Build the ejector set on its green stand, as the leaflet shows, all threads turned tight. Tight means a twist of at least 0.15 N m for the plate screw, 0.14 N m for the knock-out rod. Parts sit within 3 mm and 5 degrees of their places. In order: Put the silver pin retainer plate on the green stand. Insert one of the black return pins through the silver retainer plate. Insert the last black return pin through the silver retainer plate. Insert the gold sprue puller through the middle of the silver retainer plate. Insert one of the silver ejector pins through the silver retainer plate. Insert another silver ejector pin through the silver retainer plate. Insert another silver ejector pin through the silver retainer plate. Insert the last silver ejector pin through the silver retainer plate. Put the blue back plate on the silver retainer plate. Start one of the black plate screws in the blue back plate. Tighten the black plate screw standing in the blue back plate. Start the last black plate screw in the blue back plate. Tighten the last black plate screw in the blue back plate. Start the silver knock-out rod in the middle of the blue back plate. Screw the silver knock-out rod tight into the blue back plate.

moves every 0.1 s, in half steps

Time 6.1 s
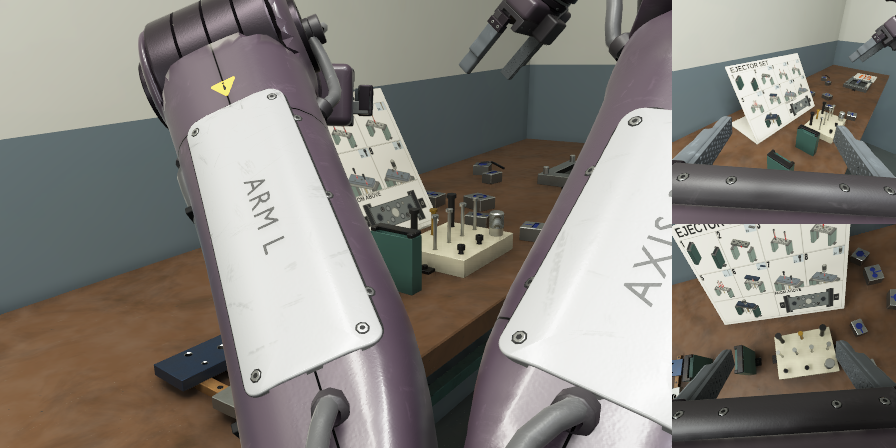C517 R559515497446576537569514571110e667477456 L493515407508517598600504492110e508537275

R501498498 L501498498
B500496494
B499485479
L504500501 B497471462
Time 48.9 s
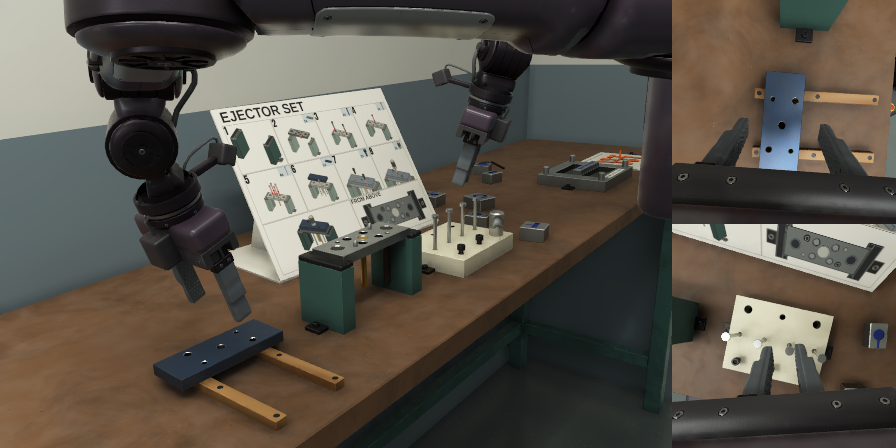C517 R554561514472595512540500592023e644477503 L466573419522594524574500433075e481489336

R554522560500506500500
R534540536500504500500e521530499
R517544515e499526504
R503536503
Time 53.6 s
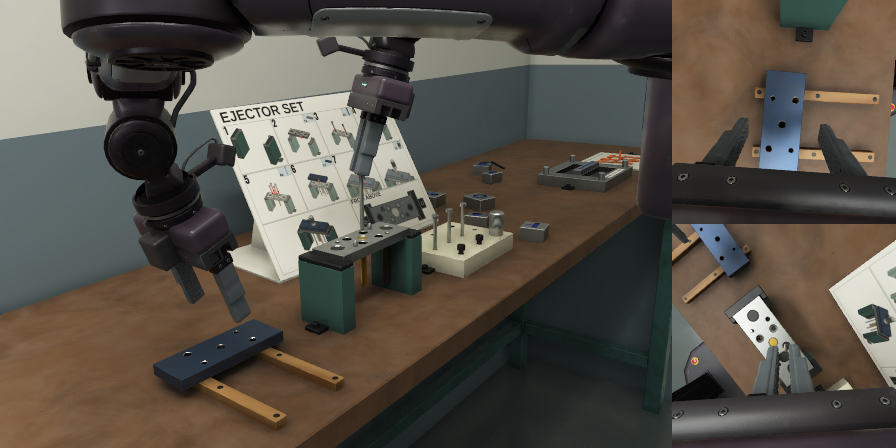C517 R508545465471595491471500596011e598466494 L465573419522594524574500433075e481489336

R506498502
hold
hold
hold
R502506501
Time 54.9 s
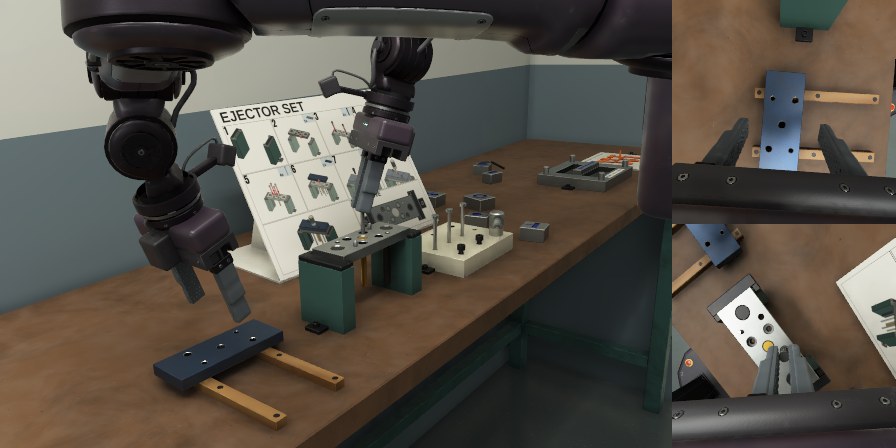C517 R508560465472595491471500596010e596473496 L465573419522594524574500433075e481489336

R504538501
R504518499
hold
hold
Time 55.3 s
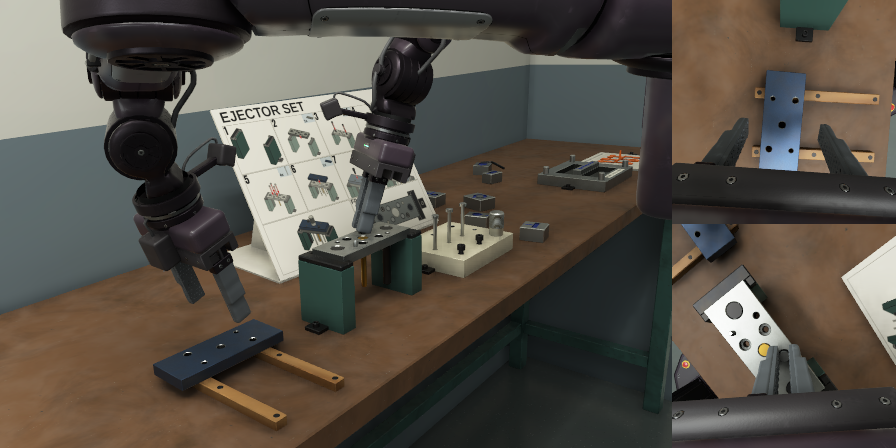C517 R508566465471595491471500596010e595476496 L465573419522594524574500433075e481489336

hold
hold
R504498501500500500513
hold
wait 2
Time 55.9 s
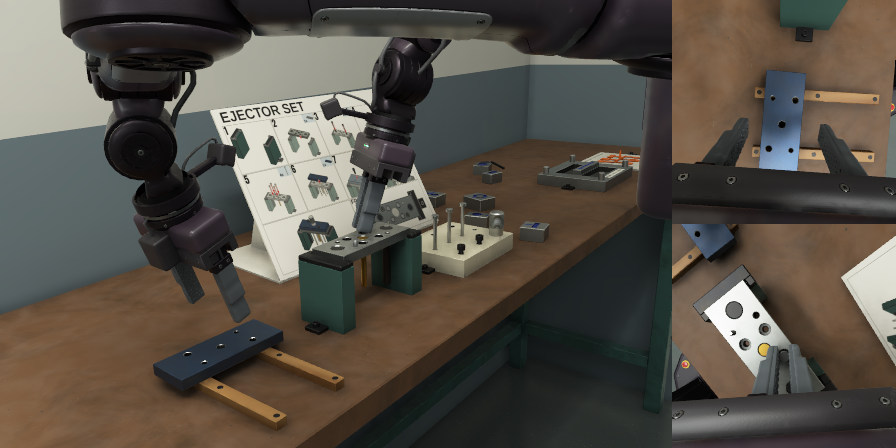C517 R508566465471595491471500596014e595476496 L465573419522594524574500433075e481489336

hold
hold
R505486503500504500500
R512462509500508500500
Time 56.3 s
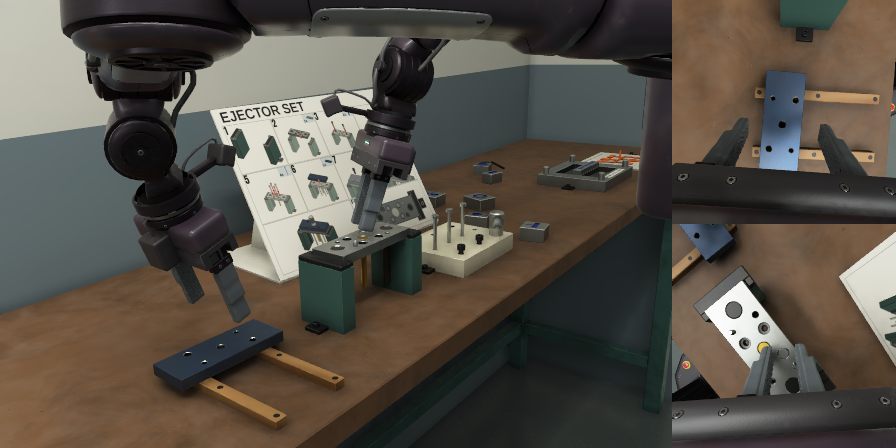C517 R509565466471595491472500596023e596476496 L465574419522594524574500433075e481489336

R525458523500516500500
R543478541500528500500
R554496554500536500500
R555502556500538500500e551502518
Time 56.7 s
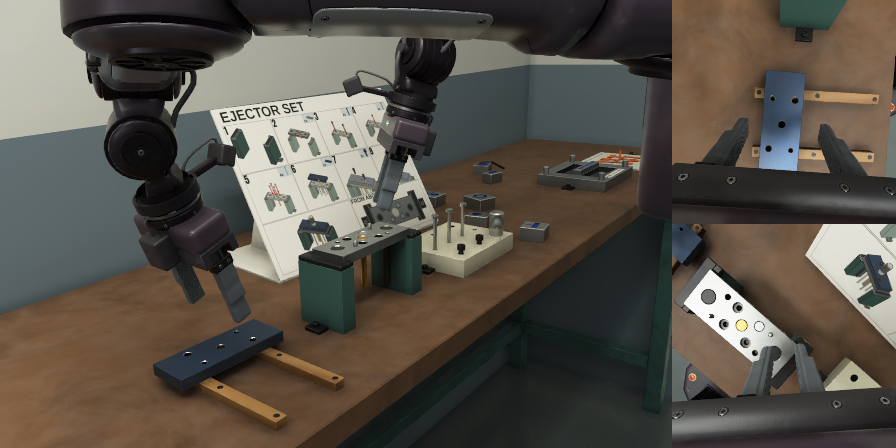C517 R518559475470595498494500600023e605474500 L465573419522594524574500433075e481489336

R555502556500538500500e548500513
R553500556500538500500
R556502554500538500500
R556502554500538500500
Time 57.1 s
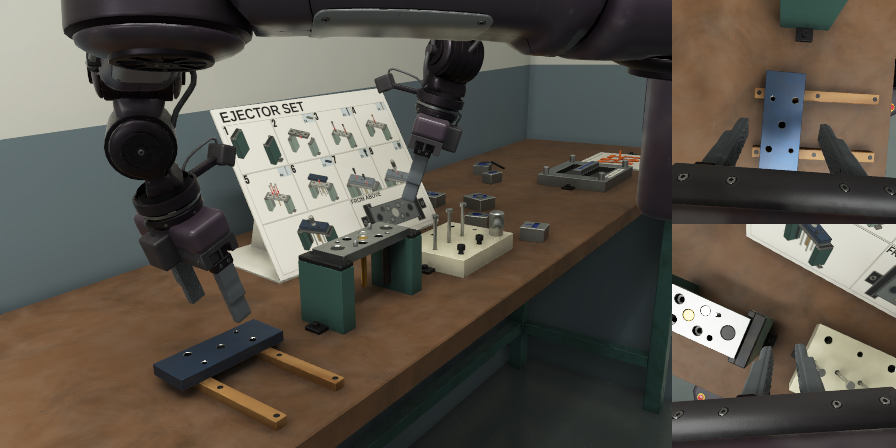C517 R529560488470595507524501597023e617475503 L465573419522594524574500433075e481489336

R555502556502538501500
R556500554502538499500
R556500554501538498500
R556500554500538500500e539504500
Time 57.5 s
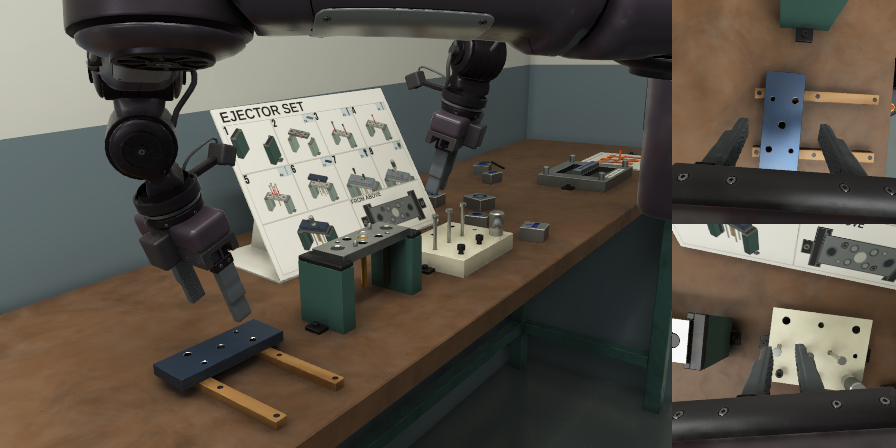C517 R540560499474595514547500588023e628477504 L465573419522594524574500433075e481489336

R556502554500538500500e537504500
R556502554500538500500e535506499
R548512546500532500500
R537530533500524500500
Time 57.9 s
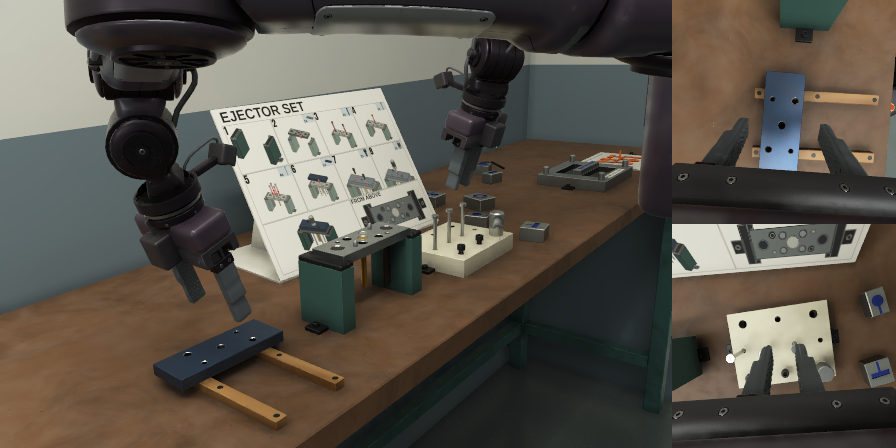C517 R552563511478595521571501570023e638478504 L466573419522594524574500433075e481489336

R523542521502514499500
R509542506
R501530498500502500500
hold
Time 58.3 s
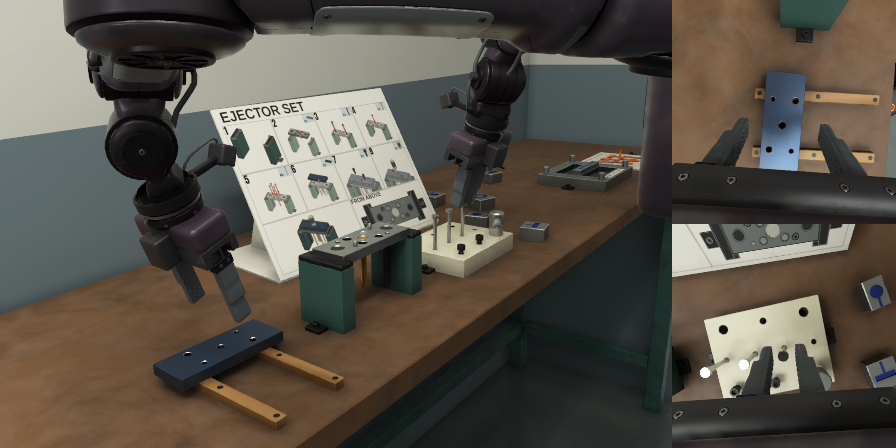C517 R553571513480595522575500567023e638482505 L465574419522594524574500433075e481489336

hold
R502498499
hold
R502500499500500500477
hold
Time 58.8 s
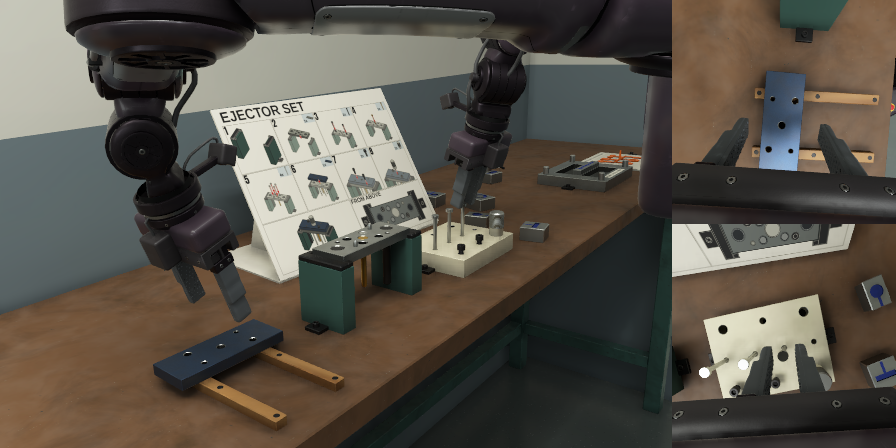C517 R554571513480595522574500567023e638482505 L466573419522594524574500433075e481489336

hold
hold
hold
hold
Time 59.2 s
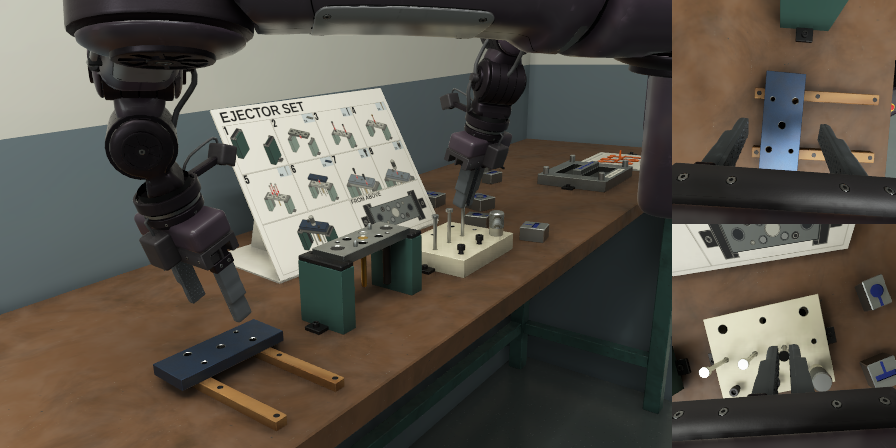C517 R554571513480595522574500567011e638482505 L466573419522594524574500433075e481489336

R501484498
R501458498
R501432498
R502412499
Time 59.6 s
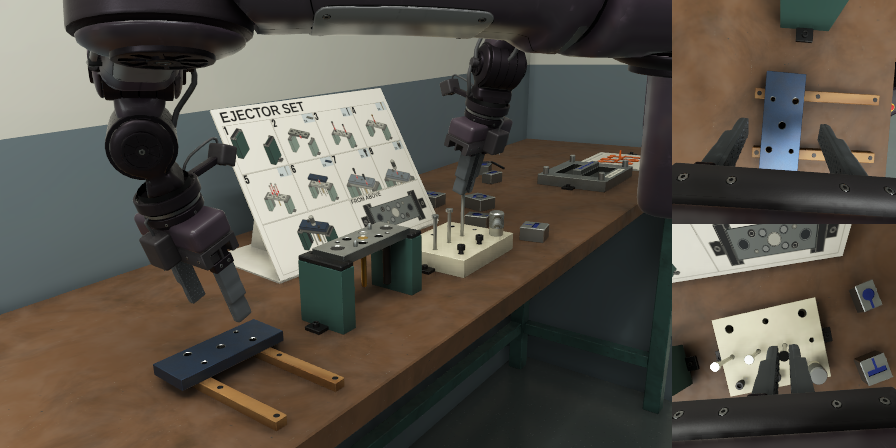C517 R553563513480595522574500567011e639480504 L466573419522594524574500433075e481489336

R497402495500498500500e500460492
R490402485500494500500e489442487
R475422464501488498500e471432484
R455456438501482498500e451446489
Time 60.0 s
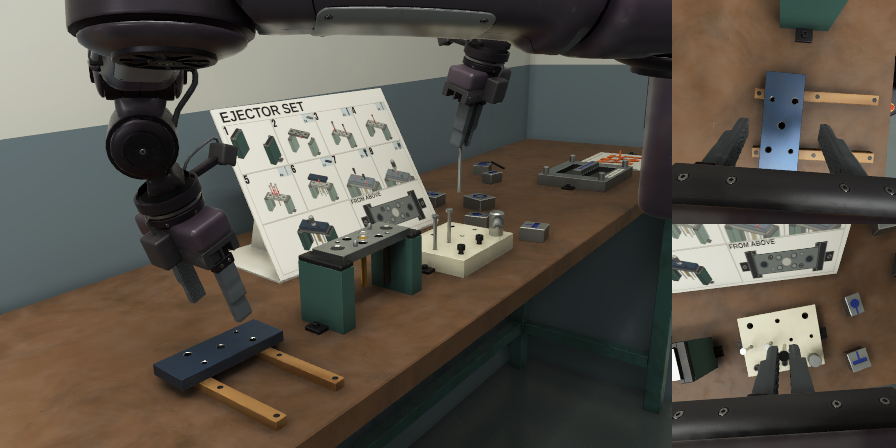C517 R551543509479595521571500570011e638468501 L466573419522594524574500433075e481489336

R440482422500476500500e436466493
R436496416500472500500e431478494
R436498414500472500500e428482491
R436498414499474502500e427482486
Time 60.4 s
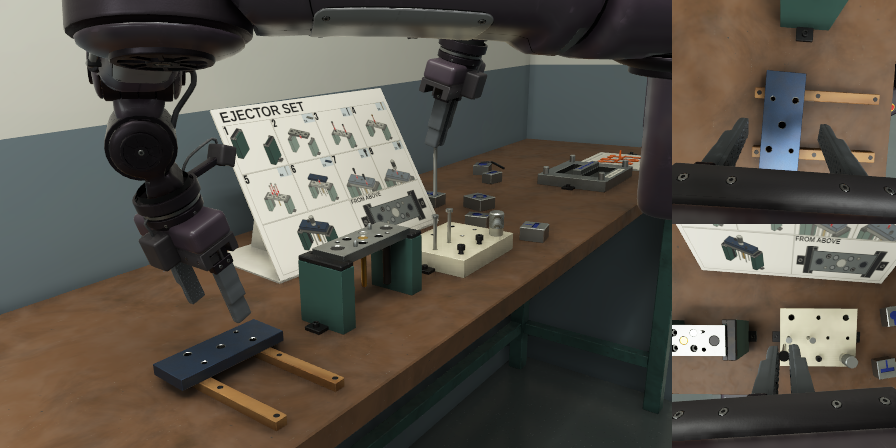C517 R537541492476595517556499583011e624462499 L465574419522594524574500433075e481489336

R438498415499474502500
R438498415500472500500
R438498415500472500500
R438498415499474502500
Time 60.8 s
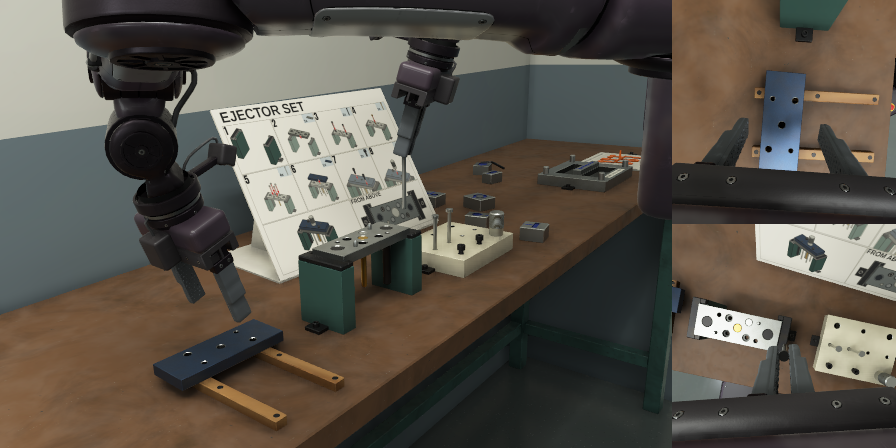C517 R523541473473595512538499593011e607459495 L465573419522594524574500433075e481489336

R449506428499478502500
R467520452499484502500e453504481
R484524475498490499500
R498512493
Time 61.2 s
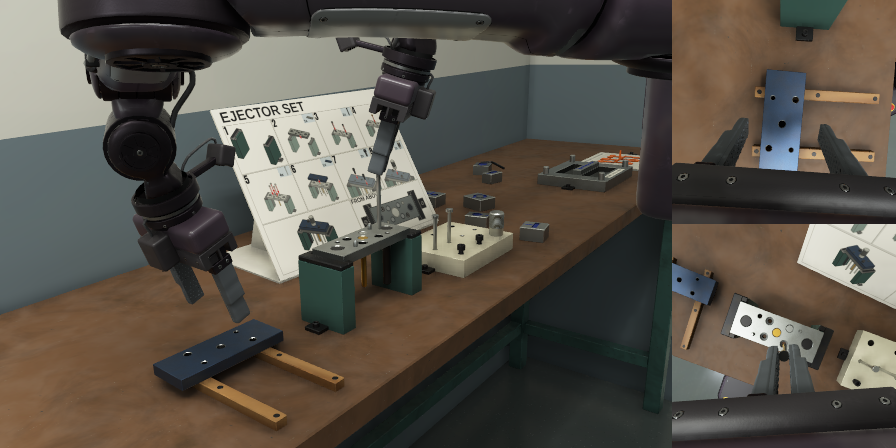C517 R514544461471595508526499597011e597459490 L465574419522594524574500433075e481489336

R504502501499500502500
R504498501
hold
R502502499
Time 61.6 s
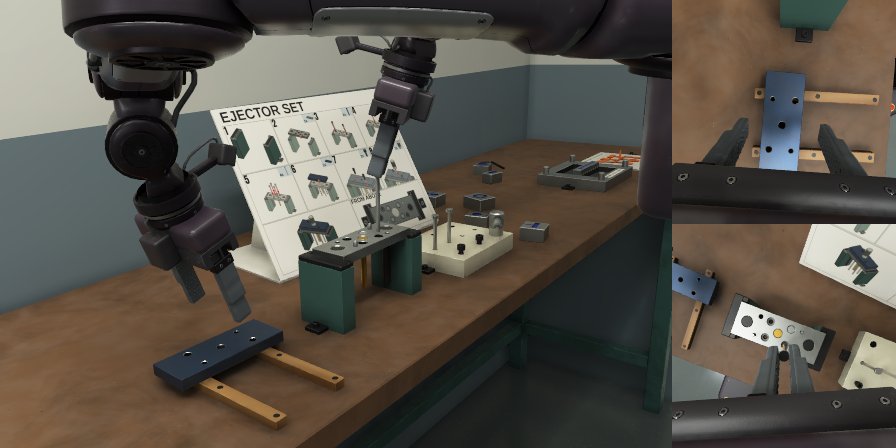C517 R514545461471595508526500597011e597460491 L466573419522594524574500433075e481489336

R502510499502500499500
R504516499
R504516501
R504522501
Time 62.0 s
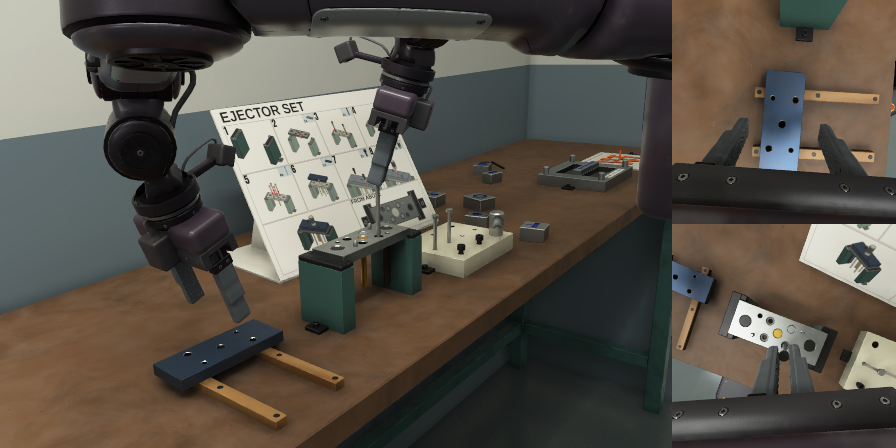C517 R514548461472595509525499597011e595461491 L465574419522594524574500433075e481489336

R504534501
R502548499
R502562499
R502560499
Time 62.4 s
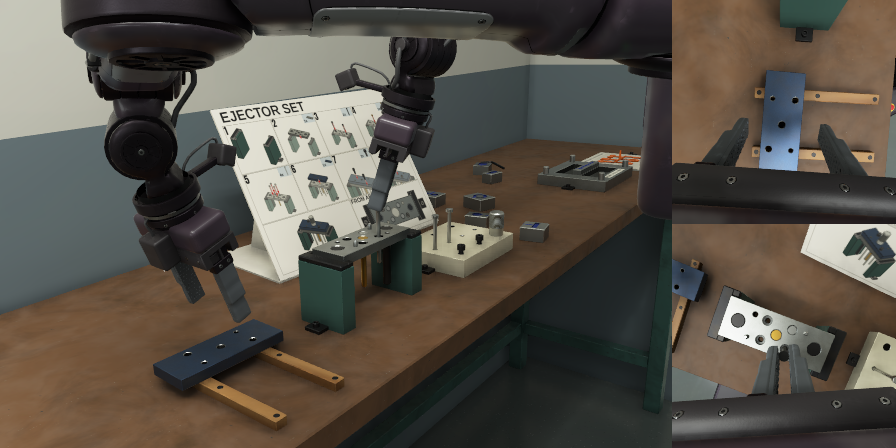C517 R514558461472595509526499597011e593466492 L465573419522594524574500433075e481489336

R504546499
R504528499
R504512499
hold
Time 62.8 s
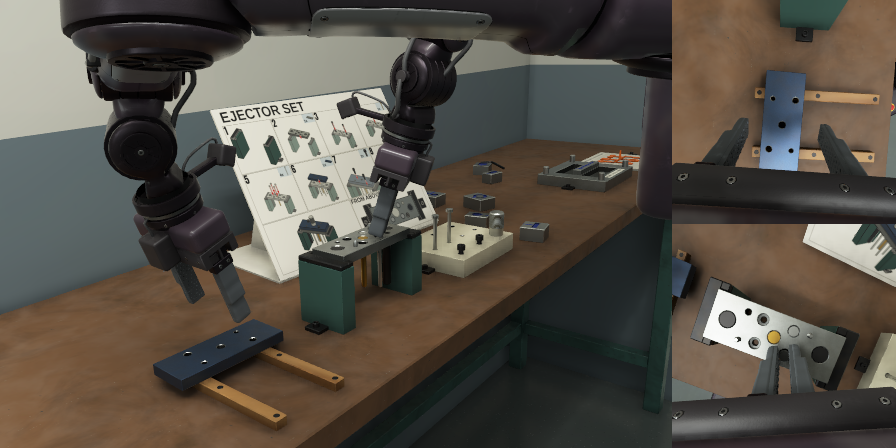C517 R514566461471595509526499597010e591470492 L465574419522594524574500433075e481489336

hold
R502498499500500500513
hold
hold
hold
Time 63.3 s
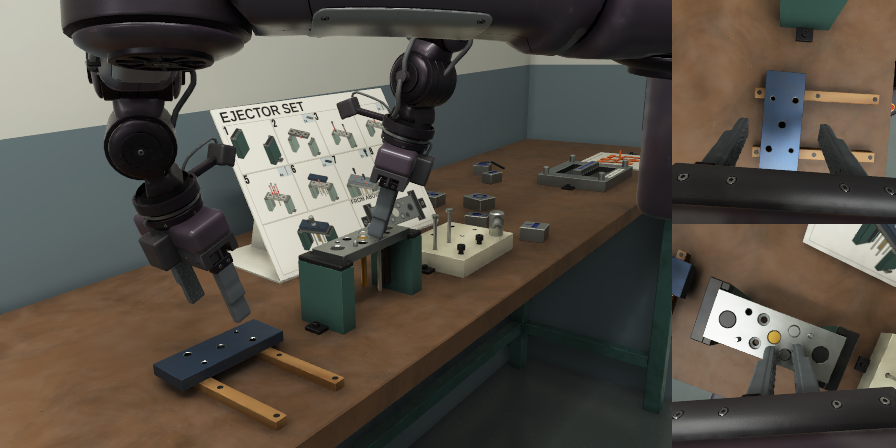C517 R514566461471595509526498597023e591470492 L465573419522594524574500433075e481489336

R504498501
hold
R507486506500502500500
R513462514500504500500e518480503
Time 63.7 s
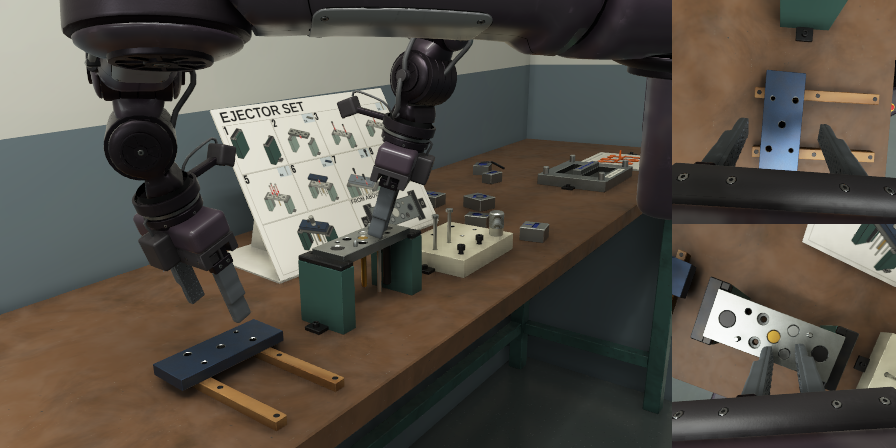C517 R514565461472595509526498597023e591469492 L465574419522594524574500433075e481489336

R530458535499510502500e539476510
R549478563499520502500
R565498582500526500500
R569504589500526500500
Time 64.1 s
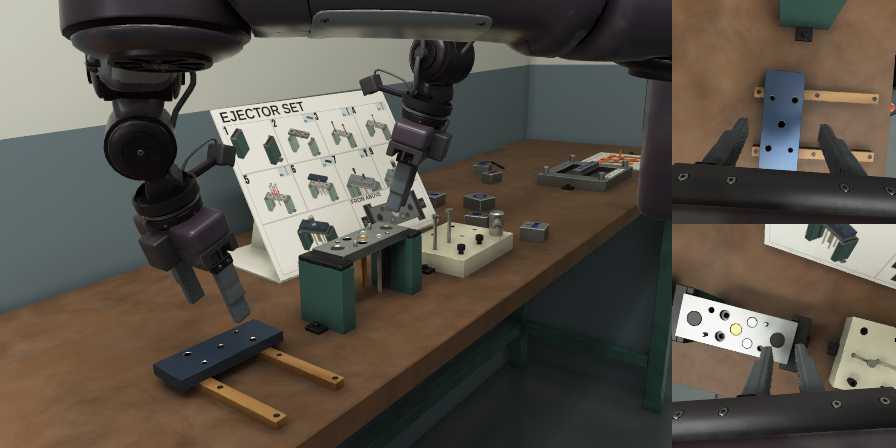C517 R523559474472595513539499592023e604467497 L465573419522594524574500433075e481489336

R567504589500526500500
R566502586500528500500e571508519
R568502585500528500500e572510515
R568502585499528502500e574514512
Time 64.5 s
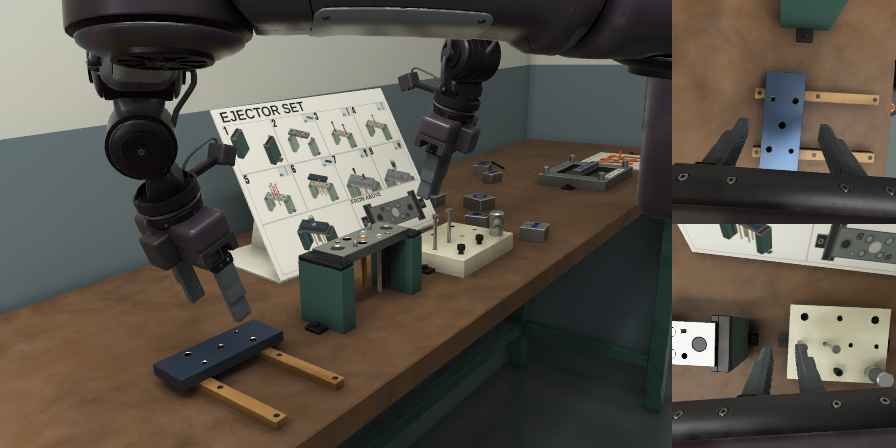C517 R537560493475595518557499582023e621469502 L465573419522594524574500433075e481489336

R557514571500522500500
R537534547500514500500
R520544524500508500500
R509542506e496532507
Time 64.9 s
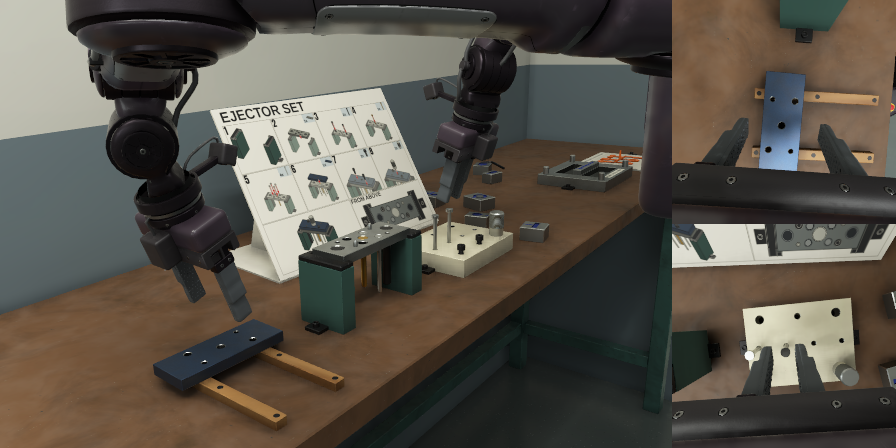C517 R546567505477595520566500575023e630474504 L466573419522594524574500433075e481489336

R502528499e492530506
R501512498
hold
hold
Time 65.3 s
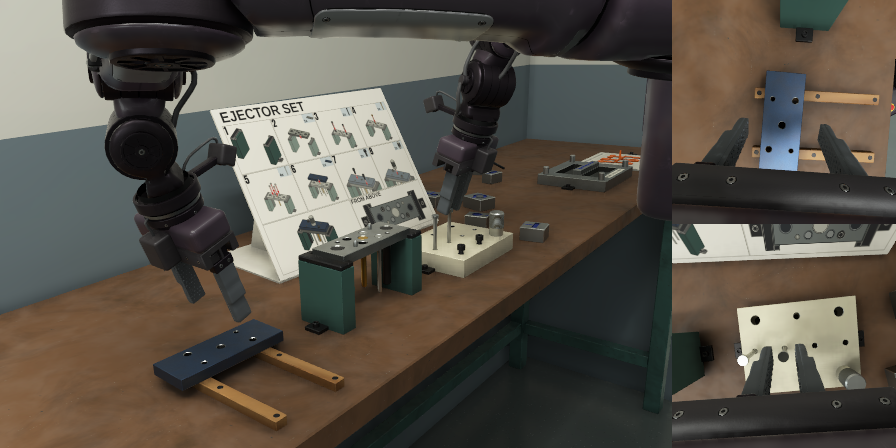C517 R546571505477595520566500575023e630478504 L465573419522594524574500433075e481489336

hold
hold
hold
R501498498
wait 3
R502498499500500500477
hold
hold
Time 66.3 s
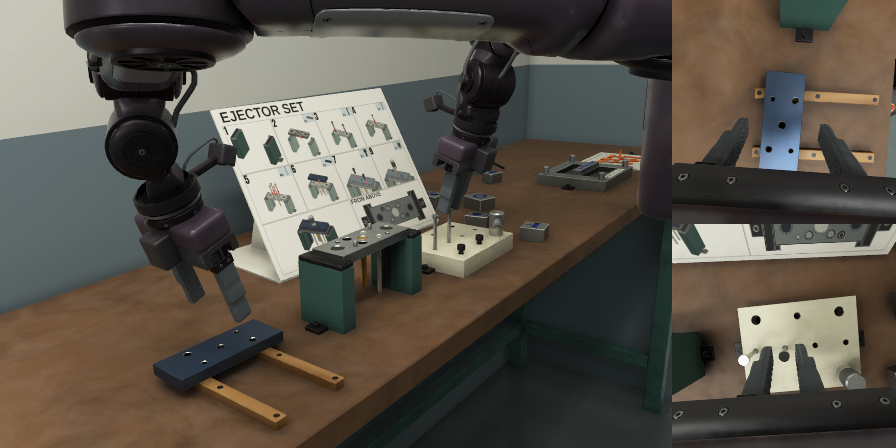C517 R546571505477595520566500575023e630477504 L466573419522594524574500433075e481489336

hold
hold
hold
R501486498
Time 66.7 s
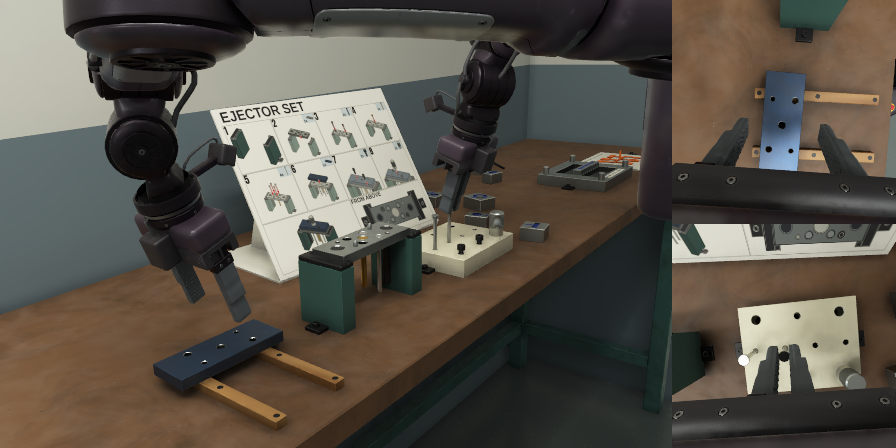C517 R546571505477595520566500575011e630477504 L466573419522594524574500433075e481489336

R501460498
R502434499
R502414499
R497404495
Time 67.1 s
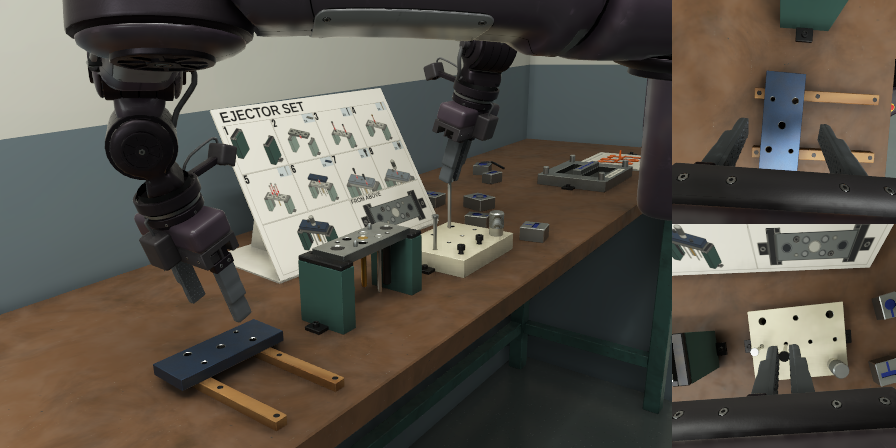C517 R546555505477595520566500575011e633473503 L466573419522594524574500433075e481489336

R491404487500496500500e493456488
R473422470500490500500e472444482
R450452447501484498500e445450483
R436480431501478498500e428468485
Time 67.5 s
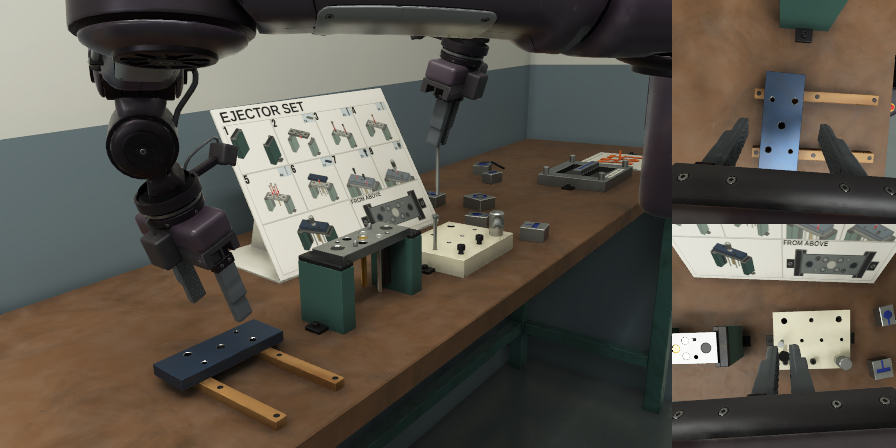C517 R538541496476595518559500581011e628463500 L466573419522594524574500433075e481489336

R427494424500476500500e423480485
R428498422499476502500e422486483
R432498423499476502500e423490479
R432498423499474502500e422492475
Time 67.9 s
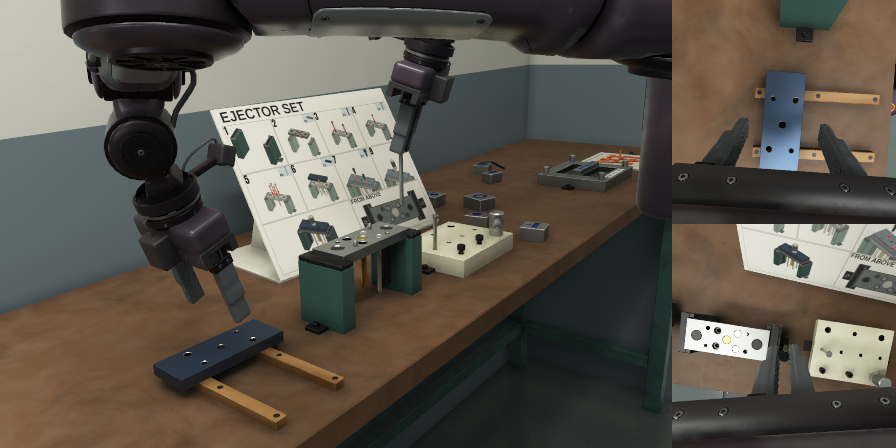C517 R522541480473595513543500590011e611459496 L465574419522594524574500433075e481489336

R432498423500474500500
R431498425500476500500
R431498425499476502500
R443506437499480502500
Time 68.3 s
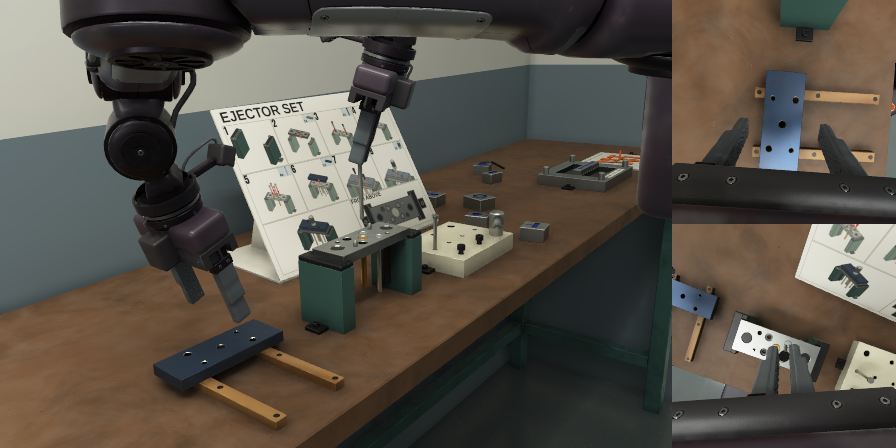C517 R506541463471595508526500597011e595458489 L465574419522594524574500433075e481489336

R464522457499486502500
R483524479499492502500
hold
R504500501
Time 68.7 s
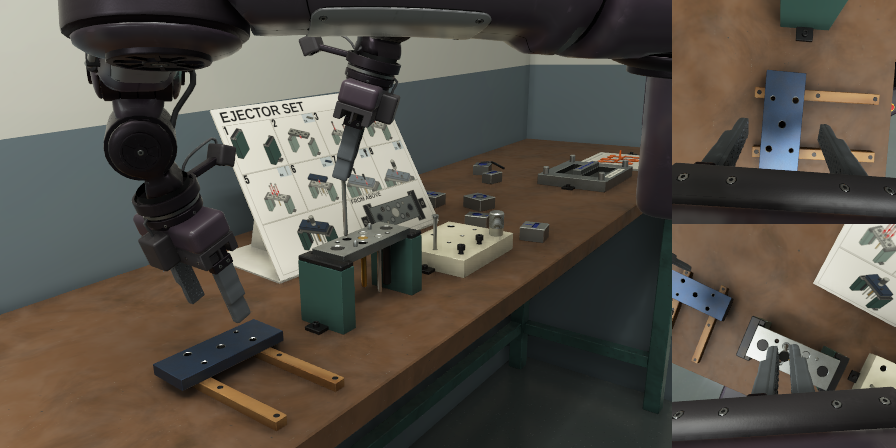C517 R502545459470595507521500598011e588460486 L465574419522594524574500433075e481489336

hold
hold
hold
hold
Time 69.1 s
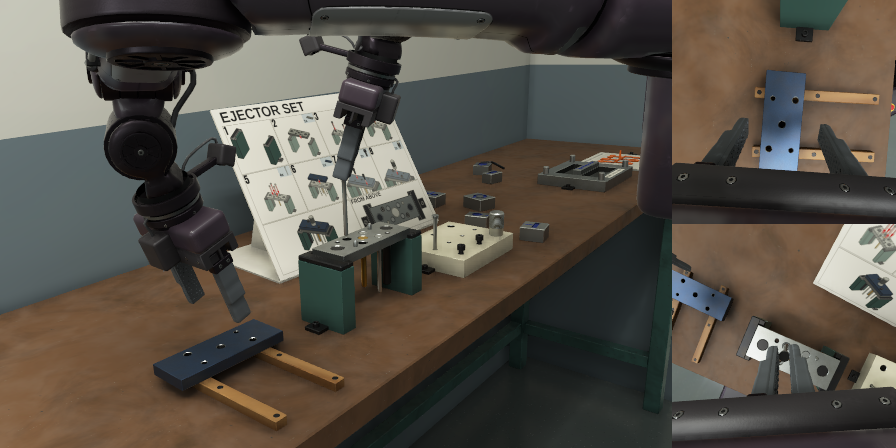C517 R502545459470595507521500598011e588460486 L465573419522594524574500433075e481489336

R506500502
hold
hold
hold
R502506499
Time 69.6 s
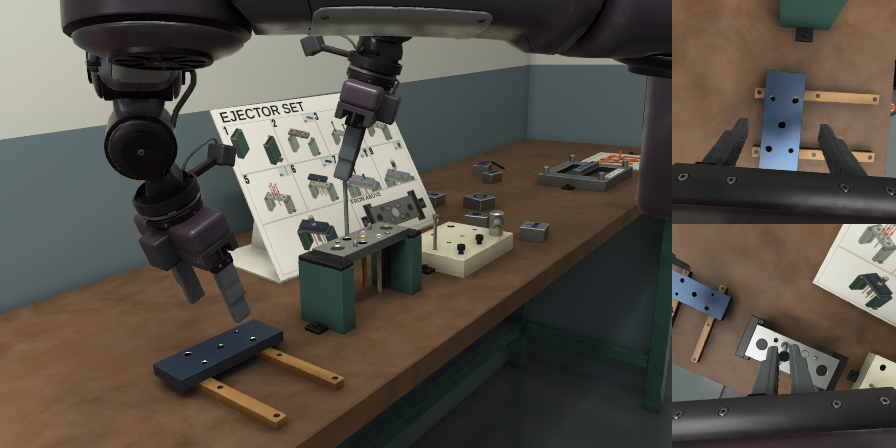C517 R502545459470595507521500598011e589460486 L465573419522594524574500433075e481489336

R504512499
R504516501
R504518501
R502528499
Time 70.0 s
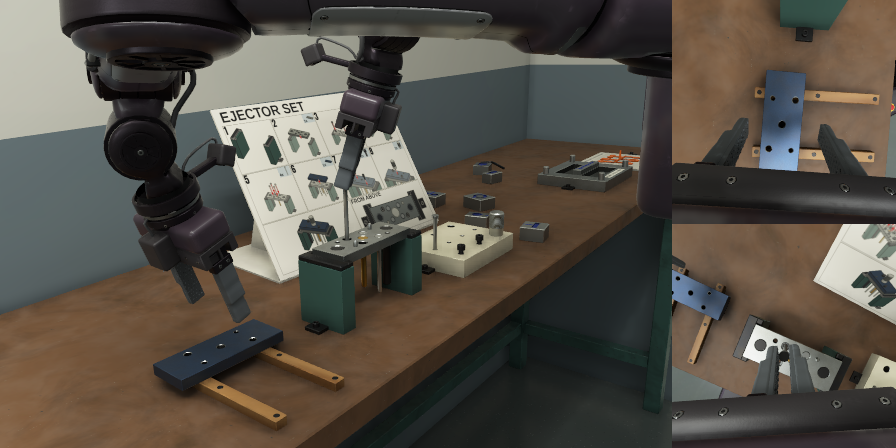C517 R502548459470595507521500598011e588462486 L465574419522594524574500433075e481489336

R502542499e488518499
R502556499e485524500
R504562499
R504554499
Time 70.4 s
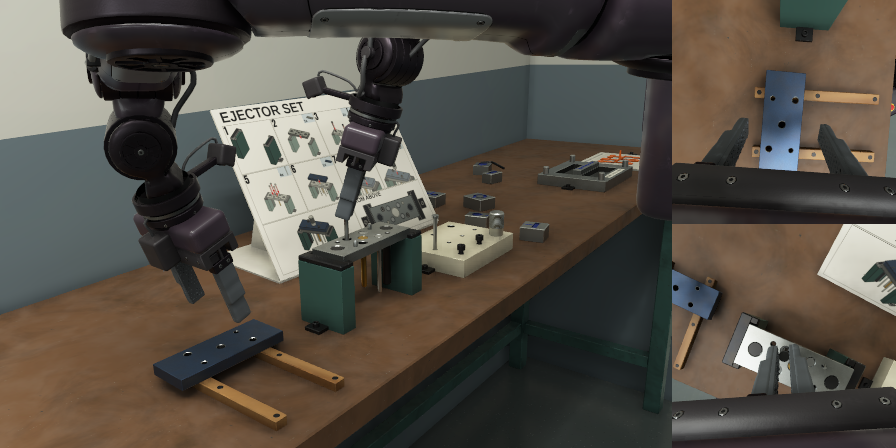C517 R502560459470595507521500598011e585467487 L465573419522594524574500433075e481489336

R504538499
R502518499
hold
hold
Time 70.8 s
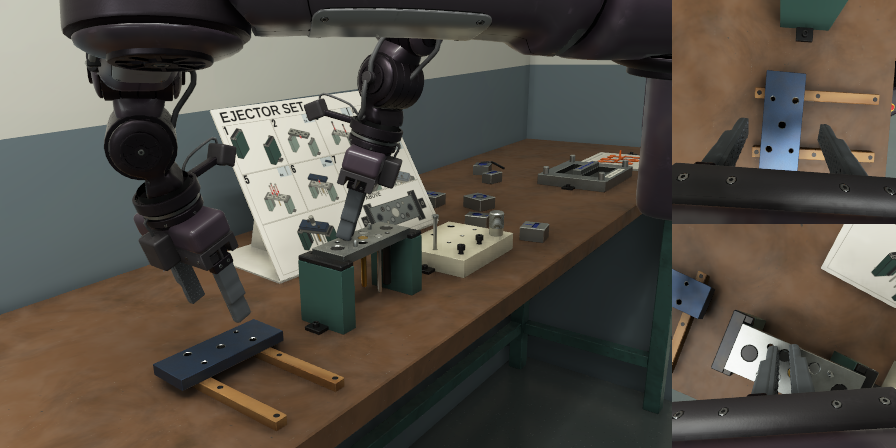C517 R502566459470595507521500598011e584470487 L465573419522594524574500433075e481489336

hold
R504498499500500500512
hold
hold
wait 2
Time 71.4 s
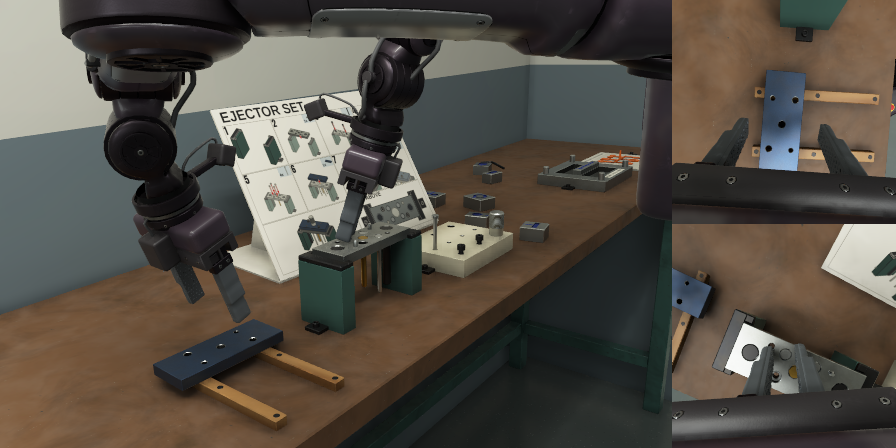C517 R503566459470595507521499598023e584470487 L465573419522594524574500433075e481489336

hold
R507486506
R513462512499498502500
R531458529499496502500
